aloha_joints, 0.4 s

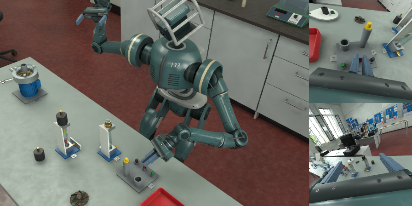R joints -12 69 97 129 -67 82 21, 252 -373 449, 92 37 -8, 36 -93 -11, 110. L joints 25 47 -27 120 -136 58 14, 522 184 57, 71 -40 -58, -50 -87 -1, 11. Torso joints 291. Base. Camera 1324 735 1151, -66 -43 -62, -58 82 5
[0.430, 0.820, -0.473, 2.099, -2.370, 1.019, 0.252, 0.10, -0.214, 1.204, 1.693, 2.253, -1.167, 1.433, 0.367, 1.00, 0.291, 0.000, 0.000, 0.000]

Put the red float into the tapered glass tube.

[0.645, 0.808, -0.452, 2.132, -2.222, 1.217, 0.269, 0.00, -0.214, 1.204, 1.693, 2.253, -1.167, 1.433, 0.366, 1.00, 0.291, 0.000, 0.000, 0.000]
